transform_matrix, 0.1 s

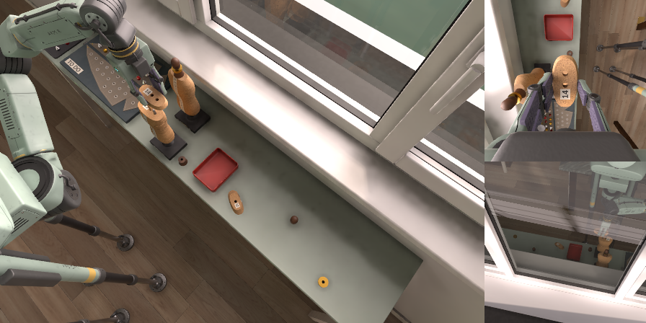R 589 0 345, 1 -10 -99, -100 -5 -1, 44. Base. Camera 435 -530 1006, 26 30 -92, 72 -70 -2
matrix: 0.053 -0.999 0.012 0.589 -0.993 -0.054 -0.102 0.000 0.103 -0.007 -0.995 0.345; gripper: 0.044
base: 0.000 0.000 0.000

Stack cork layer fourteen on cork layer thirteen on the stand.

matrix: 0.058 -0.998 0.032 0.601 -0.991 -0.062 -0.116 -0.004 0.118 -0.025 -0.993 0.336; gripper: 0.040
